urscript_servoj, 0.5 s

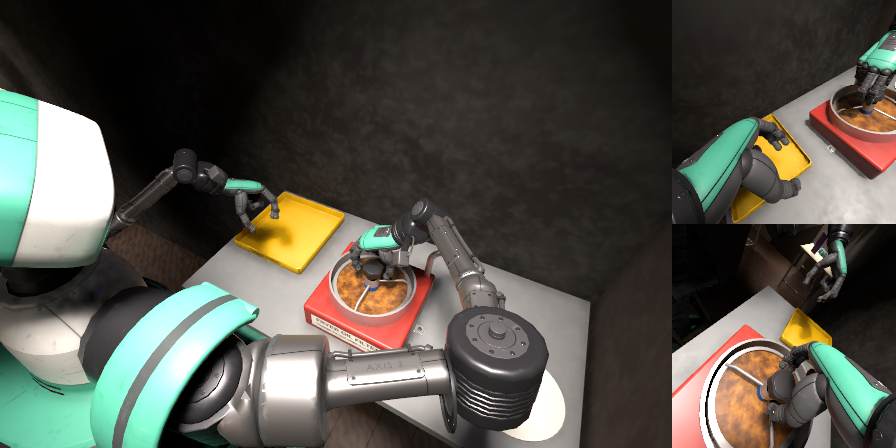R joints 101 64 -111 96 128 -60 -72, 450 -225 160, 0 -1 -100, 0 100 -1, 55, tips 15 12 124, 23 82 126, 6 82 125, -10 41 66, -21 39 59. L joints 27 36 -25 126 50 -81 40, 430 71 205, -12 -39 -91, -96 26 1, 52, tips 15 -13 124, 24 -80 125, 6 -80 125, -10 -40 66, -22 -39 60. Torso joints 323. Base. Camera -40 -416 804, 63 37 -69, 49 -87 -2
servoj([1.7617, 1.1086, -1.9399, 1.6793, 2.2342, -1.0488, -1.2622]) # right
rq_move(110) # right
set_thumb([0.015, 0.012, 0.124]) # right
set_index([0.023, 0.082, 0.126]) # right
set_middle([0.006, 0.082, 0.125]) # right
set_ring([-0.010, 0.041, 0.066]) # right
set_little([-0.021, 0.039, 0.059]) # right
servoj([0.4649, 0.6335, -0.4289, 2.2026, 0.8659, -1.4056, 0.7057]) # left
rq_move(118) # left
set_thumb([0.015, -0.013, 0.124]) # left
set_index([0.024, -0.080, 0.125]) # left
set_middle([0.006, -0.080, 0.125]) # left
set_ring([-0.010, -0.040, 0.066]) # left
set_little([-0.022, -0.039, 0.060]) # left
set_torso([0.323])
set_base([0.000, 0.000, 0.0000])

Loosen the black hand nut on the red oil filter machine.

servoj([1.9328, 1.2973, -2.1266, 2.0557, 1.5052, -0.6616, 0.0285]) # right
set_thumb([0.016, 0.012, 0.124]) # right
set_ring([-0.010, 0.040, 0.066]) # right
servoj([0.4635, 0.6335, -0.4307, 2.2017, 0.8632, -1.4040, 0.7051]) # left
rq_move(117) # left
set_index([0.024, -0.079, 0.125]) # left
set_ring([-0.011, -0.040, 0.066]) # left
set_little([-0.021, -0.039, 0.060]) # left
set_torso([0.324])
